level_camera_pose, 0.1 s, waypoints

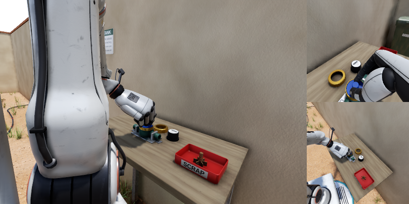R -17 242 639, 21 84 51, 93 0 -37, 6, tips 21 46 177, 23 83 178, 9 64 89, -14 61 79, -31 59 72. Camera 1099, 1 22 97, 100 -6 0
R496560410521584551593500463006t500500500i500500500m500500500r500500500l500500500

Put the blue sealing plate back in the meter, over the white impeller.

R496561410520584551593500463000t501513496i502488496m500499500l501500500
